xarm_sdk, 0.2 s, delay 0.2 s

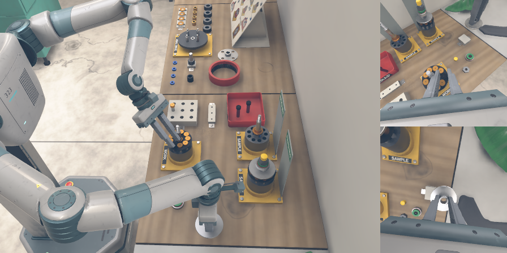R 753 -334 101, 0 0 -100, 0 -100 0, 29. L 622 -44 138, 50 -28 -82, -50 -87 0, 24. Base. Camera 783 -798 1094, -8 65 -76, 100 5 -6
right.set_servo_cartesian([752.9, -334.0, 100.7, -179.9, 0.1, 0.0])
right.set_gripper_position(196)
left.set_servo_cartesian([621.7, -43.9, 137.8, -179.8, -34.9, -30.2])
left.set_gripper_position(159)
base.move(0.0, 0.0, 0.0)

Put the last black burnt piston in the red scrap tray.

right.set_servo_cartesian([752.7, -333.9, 101.8, -179.9, 0.1, 0.0])
right.set_gripper_position(3)
left.set_servo_cartesian([622.4, -41.1, 124.8, -179.8, -34.9, -30.2])
base.move(0.0, 0.1, 0.0)
